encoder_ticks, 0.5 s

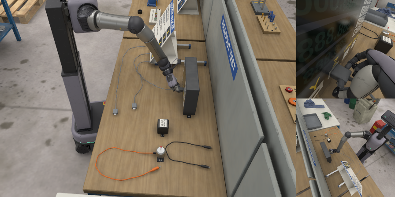R joints 102 30 11 80 59 46 11, 556 -405 52, 54 -10 -84, -17 -98 1, 14, tips 13 21 91, 14 57 92, 5 38 52, -9 37 47. Torso joints 845. Base. Camera 189 -1521 1135, 11 70 -71, 99 -15 0
3213,2389,2169,2957,2718,2577,2169,14,13,21,91,14,57,92,5,38,52,-9,37,47,845,0,0,2048

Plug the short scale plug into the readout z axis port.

3214,2389,2170,2955,2719,2576,2167,21,13,16,91,13,62,92,5,38,53,-9,37,48,845,0,0,2048
